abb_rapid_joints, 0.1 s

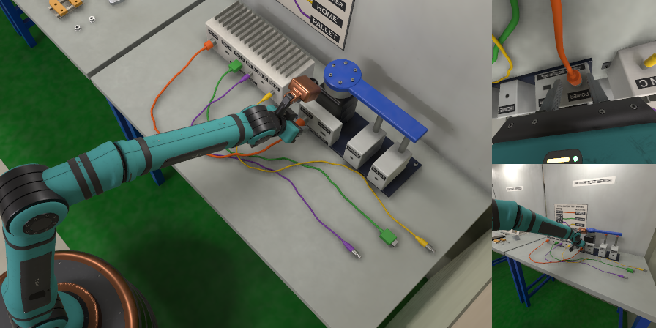R joints 5 18 94 16 24 -21, 968 -58 65, 70 5 -71, -6 100 0, 46. Camera 430 -598 1261, 25 39 -89, 80 -59 -3
MoveAbsJ [5.2,17.7,94.3,15.8,24.2,-20.7], vmax, fine, tool0;
g_MoveTo 46.0;

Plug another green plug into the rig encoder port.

MoveAbsJ [4.9,15.1,94.7,-3.4,25.0,4.3], vmax, fine, tool0;
g_MoveTo 47.7;
